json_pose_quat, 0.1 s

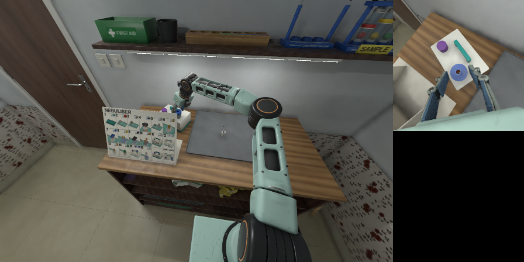R 674 357 164, 34 37 -87, 74 -68 0, 59. Base. Camera -1 146 689, 69 9 -72, 13 -99 0
{"arm": {"position": [0.674, 0.357, 0.164], "rotation": [0.104, -0.884, -0.389, -0.235], "gripper": 0.059}, "base": [0.000, 0.000, 0.000]}

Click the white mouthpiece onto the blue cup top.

{"arm": {"position": [0.674, 0.356, 0.169], "rotation": [0.103, -0.884, -0.390, -0.235]}}
